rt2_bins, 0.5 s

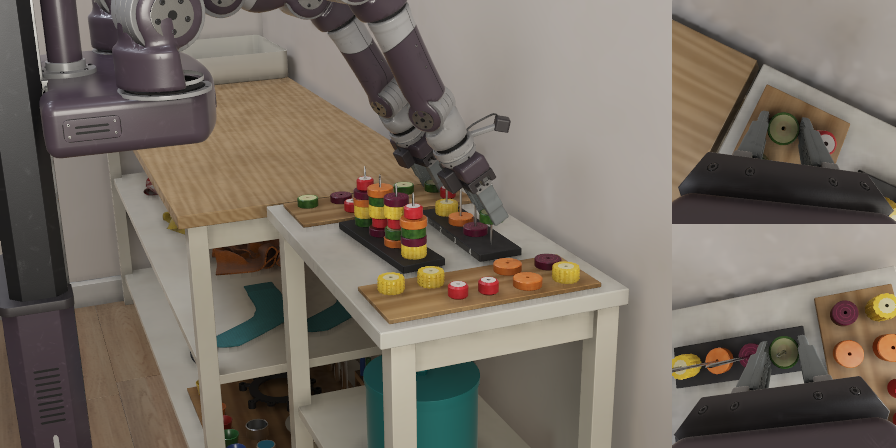R 613 -95 76, 50 1 -87, 1 -100 0, 39. L 659 260 25, 48 14 -87, 27 -96 0, 43. Base. Camera -131 -1592 638, 28 90 -33, 95 -31 -4

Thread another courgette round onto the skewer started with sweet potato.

0 128 128 99 128 128 128 154 128 128 128 128 128 128 148 128 128 128
